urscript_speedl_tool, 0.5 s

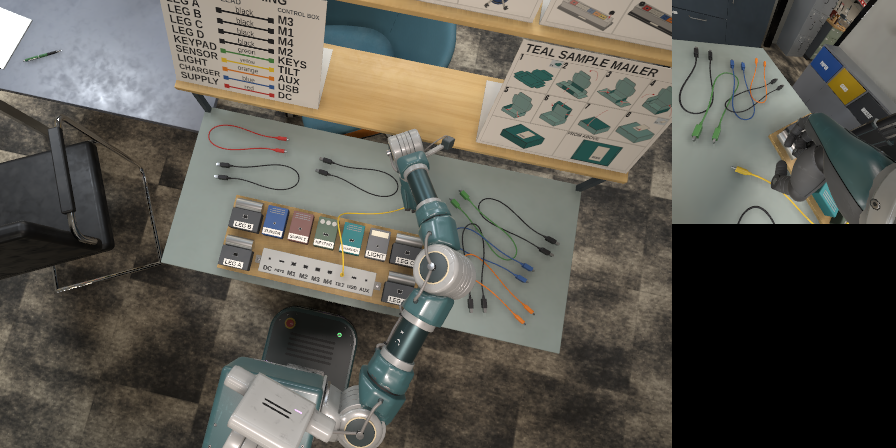R 224 1147 258, 10 99 6, 33 3 -94, 12, tips 17 28 106, 17 66 108, 6 43 74, -10 40 66, -21 39 59. Base. Camera 2155, -1 99 16, 100 1 0

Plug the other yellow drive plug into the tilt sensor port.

speedl(in_tool([-0.013, -0.022, 0.184, -0.01, 0.35, -0.13]), a=5)
rq_move(225)
set_thumb([0.000, 0.000, 0.000])
set_index([0.000, 0.000, 0.000])
set_middle([0.000, 0.000, 0.000])
set_ring([0.000, 0.000, 0.000])
set_little([0.000, 0.000, 0.000])
set_base([0.000, 0.000, 0.000])
